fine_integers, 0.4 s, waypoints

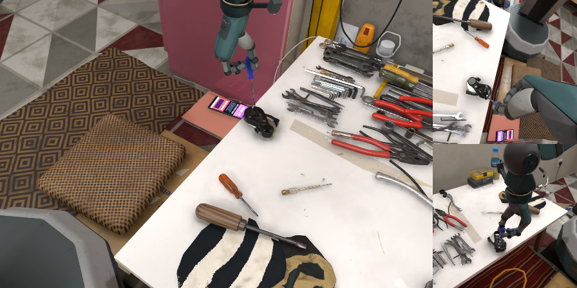R 687 -214 543, 50 -28 -82, -72 39 -58, 0, tips 28 42 123, 18 60 107, 4 49 121. Camera 80 -556 1086, 53 37 -76, 58 -82 0
68718,-21441,54287,-13912,23571,-7534,0,2842,4185,12348,1821,5966,10734,406,4855,12076

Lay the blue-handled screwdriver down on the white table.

68715,-21521,54849,-9964,25515,-8875,0,2314,4433,12300,1792,5921,10690,440,4650,11964
